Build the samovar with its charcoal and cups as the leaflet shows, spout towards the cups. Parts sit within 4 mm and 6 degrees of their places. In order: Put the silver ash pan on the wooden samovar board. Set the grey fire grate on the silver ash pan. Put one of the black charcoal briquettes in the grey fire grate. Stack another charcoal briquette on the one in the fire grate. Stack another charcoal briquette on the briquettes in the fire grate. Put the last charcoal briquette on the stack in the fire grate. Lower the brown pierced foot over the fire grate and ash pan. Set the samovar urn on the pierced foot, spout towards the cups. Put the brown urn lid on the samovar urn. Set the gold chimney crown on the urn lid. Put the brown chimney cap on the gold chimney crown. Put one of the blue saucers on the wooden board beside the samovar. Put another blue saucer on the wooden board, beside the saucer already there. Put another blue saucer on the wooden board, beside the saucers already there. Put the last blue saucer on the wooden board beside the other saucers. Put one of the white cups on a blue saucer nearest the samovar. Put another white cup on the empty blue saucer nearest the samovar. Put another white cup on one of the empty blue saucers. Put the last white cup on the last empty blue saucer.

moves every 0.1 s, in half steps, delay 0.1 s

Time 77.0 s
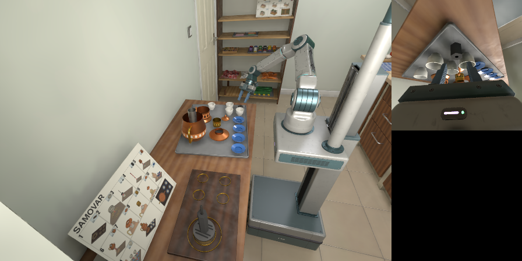C538 R570690572457582463565500424048e647589545

R487552488
R488550490500496500500
R492542489
R492530493
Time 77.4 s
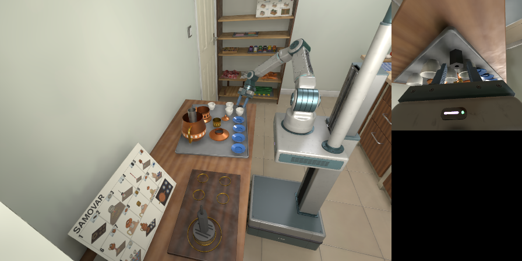C538 R567700570459582460569499427048e645595549

R498516498
hold
R500500500
R500498498500500500460
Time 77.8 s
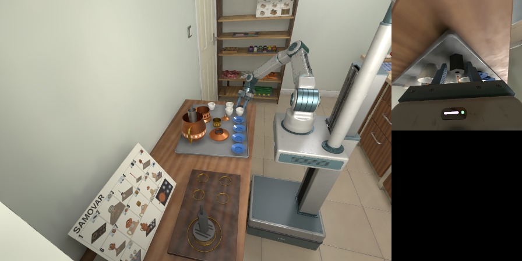C538 R567703569459582461568499427048e644598550

R500498498500500500460
R500500500500500500460
R500500500500500500490
R500500500500500500490
R500500500500500500490
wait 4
R500476500
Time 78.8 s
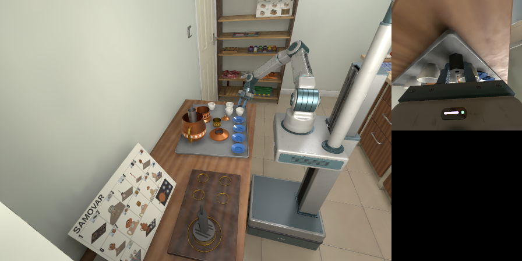C538 R567703569459582461568499427031e644598550

R500450500
R500418498
R496402493
R491394475
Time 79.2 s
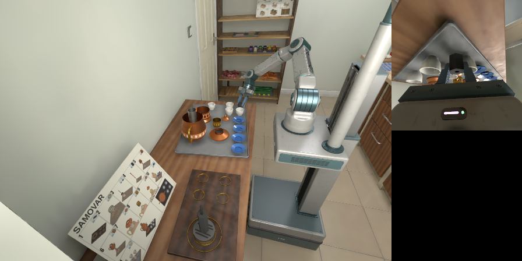C538 R567694569459582461568500427031e645591547

R485400458
R478416435
R473434418
R466456405500498502500
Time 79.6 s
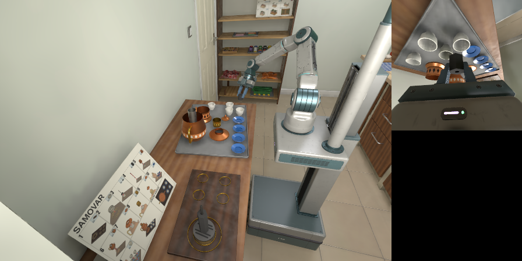C538 R564673561459582461568500427031e645576538

R464470397
R463480393
R463484393
R464484395
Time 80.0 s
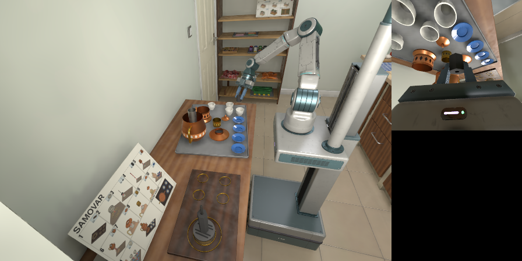C538 R557666540459582461569501428031e643565529

R464484395500498500500
R463484393
R463484391
R463484393
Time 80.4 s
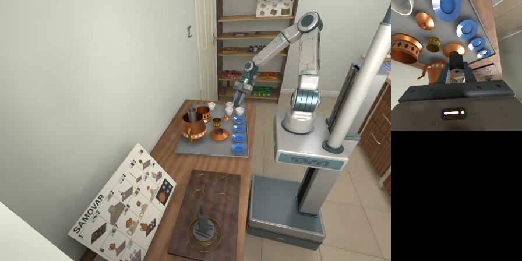C538 R549663518459583461569500428031e638557522

R464484395498498500500
R464484395
R463484393
R463484393
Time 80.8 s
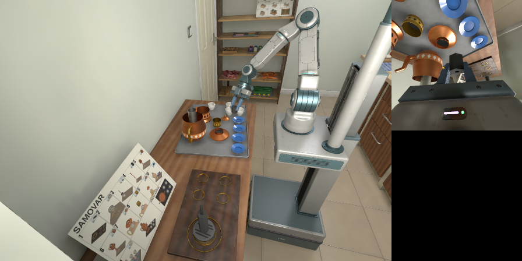C538 R542660496459582460570500428031e630552516

R463484393500498500500
R463484393
R463484393
R463482393
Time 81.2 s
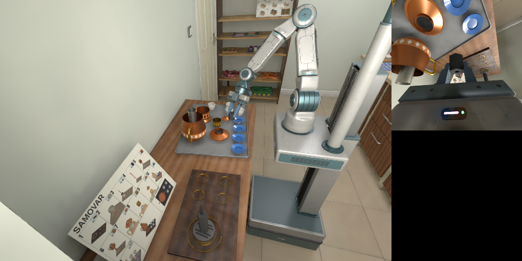C538 R534656474460583460570500429031e620547508

R463482393
R464484395
R464484395
R464482395498498500500
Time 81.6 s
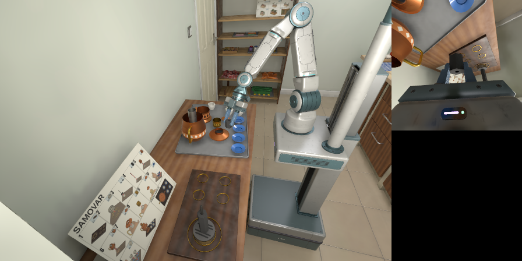C538 R527653452460583460570500429031e609543497

R463482393
R464484395500498502500
R464484397
R466482395e460500435
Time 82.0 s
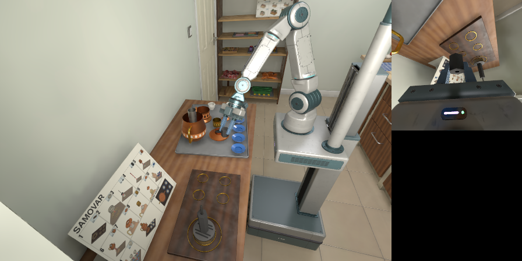C538 R519650430460583460571500430031e599541483

R466482395e457504442
R464484395500498500500e459508441
R466484395
R466484395
